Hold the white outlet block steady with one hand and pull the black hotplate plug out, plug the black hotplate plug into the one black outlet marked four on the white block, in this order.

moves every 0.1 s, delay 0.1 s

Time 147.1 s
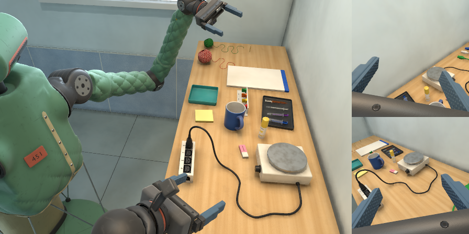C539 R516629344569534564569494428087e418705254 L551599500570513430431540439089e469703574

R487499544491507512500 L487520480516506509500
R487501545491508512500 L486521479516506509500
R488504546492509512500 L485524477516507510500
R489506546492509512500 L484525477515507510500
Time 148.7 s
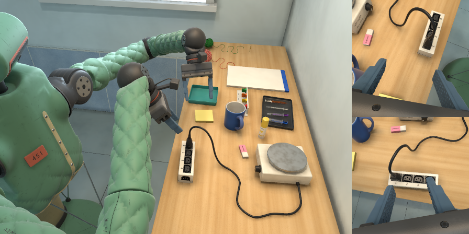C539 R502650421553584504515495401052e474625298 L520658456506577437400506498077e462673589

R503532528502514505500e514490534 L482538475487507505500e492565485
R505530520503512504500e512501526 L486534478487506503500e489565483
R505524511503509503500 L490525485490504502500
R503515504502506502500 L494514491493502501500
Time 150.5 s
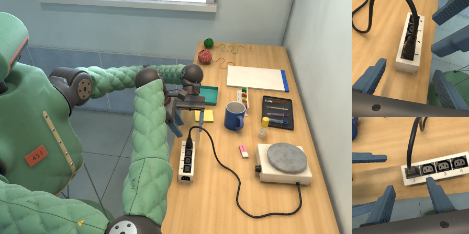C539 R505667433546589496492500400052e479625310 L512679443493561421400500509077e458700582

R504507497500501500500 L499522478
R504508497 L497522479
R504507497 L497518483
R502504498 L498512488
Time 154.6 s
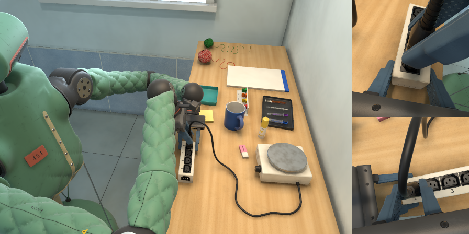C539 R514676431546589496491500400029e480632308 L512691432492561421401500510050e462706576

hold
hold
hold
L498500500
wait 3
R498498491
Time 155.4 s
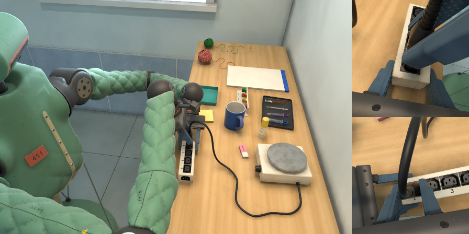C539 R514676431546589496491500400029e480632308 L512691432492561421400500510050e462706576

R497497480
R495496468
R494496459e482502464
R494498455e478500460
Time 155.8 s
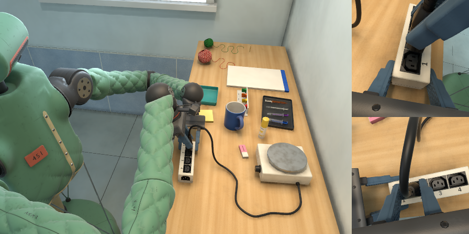C539 R514676424546589496491501400029e476632301 L512691432492561421400500510050e462706576

R494499457e478503463
R495501468
R497502481
R499504491
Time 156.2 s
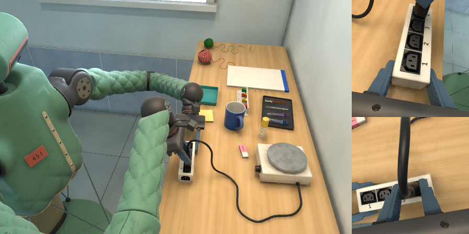C539 R512676407546589497491501400029e467632285 L512691432492561421400500510050e461706577

R499504498
hold
hold
R499498499
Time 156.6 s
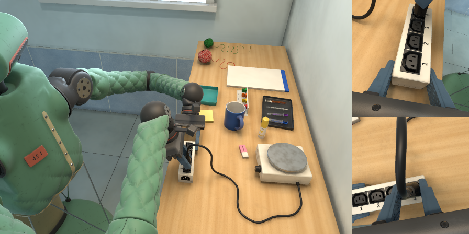C539 R512678405546589496491500400029e466634283 L512691432492561421400500510050e462706577

hold
hold
R499500499
R499501499
R499502499
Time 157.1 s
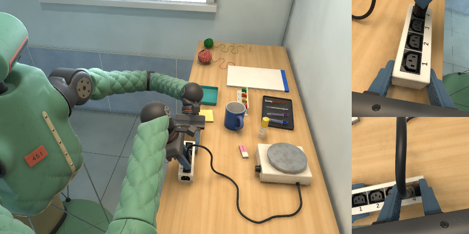C539 R512678404546589496491500400029e466634283 L512691432492561421400500510050e462706577

R499503500
R499506500
R499508500
R499505499
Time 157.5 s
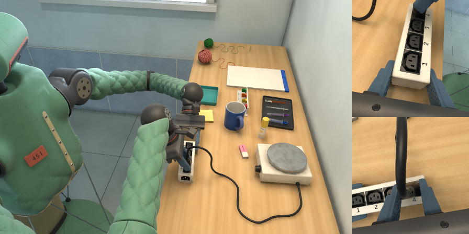C539 R512681404546589496491500400029e466635283 L512691432492561421400500510050e462706577

hold
hold
R499506499
R499511499
R499512499
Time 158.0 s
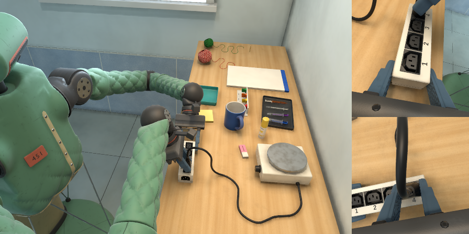C539 R512682404546589496491501400029e466636283 L512691432492561421400500510050e462706577

R499513499
hold
hold
R499504499
R499499499
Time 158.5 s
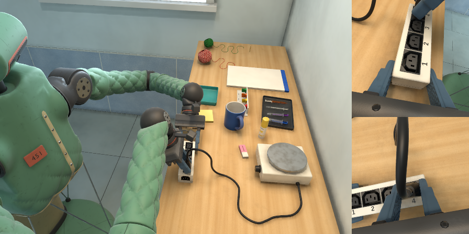C539 R512683404547588496491501400029e466637283 L512691432493561421400500510050e462706576

R499498499
R499497499
hold
hold
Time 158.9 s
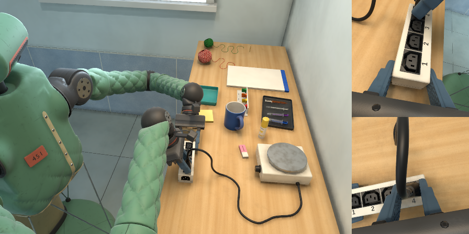C539 R512683404546589496491501400029e466637283 L512691432493561421400500510050e462706577

hold
R498497499500500500522 L498500499501500500527
hold
hold
hold
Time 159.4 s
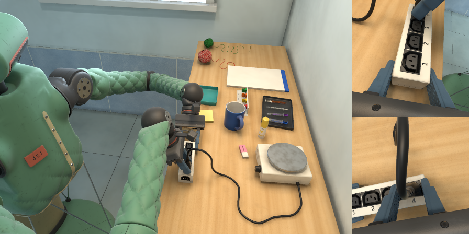C539 R512683404546589496491500400046e466637282 L512691432493561421400500510054e462706577

R499499500 L499498500500500500500
hold
R497496500 L499496502
R493491500 L500491505
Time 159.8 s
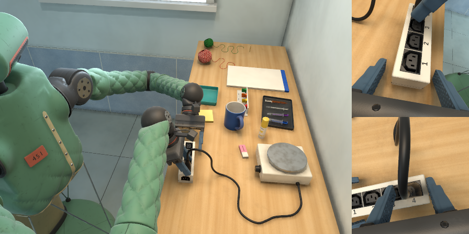C539 R512682404546589496491500400051e466637283 L512691432492561421400500510077e461706577

R487482501 L500481511
R479472502e499483502 L500469518
R472464503e498477501 L501459523
R468461502 L501454522
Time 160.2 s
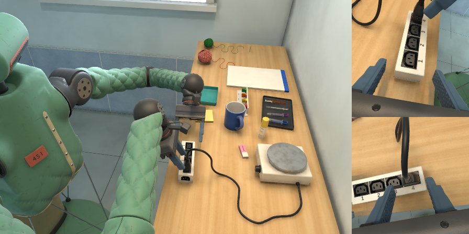C539 R505674405546589496491500400051e466632283 L513682438493561421400500510077e461702579

R471466502 L501458518
R479477501 L500469511
R489488501 L500484505
R495494500 L500493502
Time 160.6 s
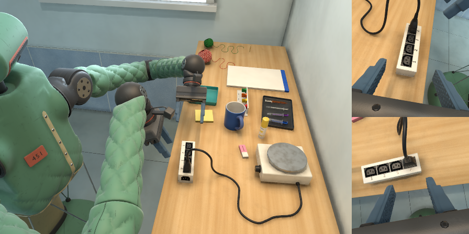C539 R495662406546589496491501400051e465623283 L513667444493562422400500510077e462694582

hold
hold
hold
hold
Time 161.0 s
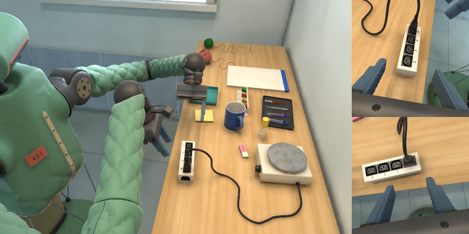C539 R495661406546589496491500400051e465623283 L513667445492561421400500510077e462693583

hold
hold
hold
hold
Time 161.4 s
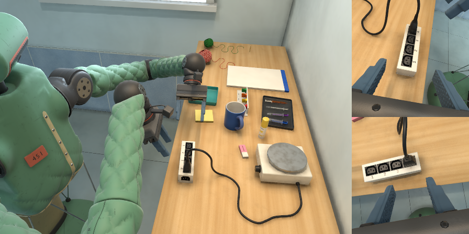C539 R495661406546589496491500400051e465623283 L513667445492561421400500510077e462693583

hold
hold
hold
hold
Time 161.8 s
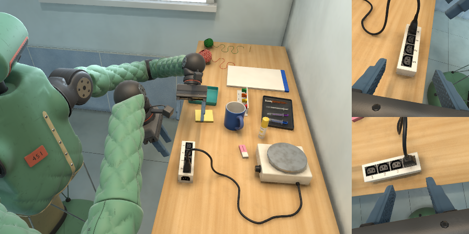C539 R495661406546589496491500400051e465623283 L513667445492561421400500510077e462693583

done
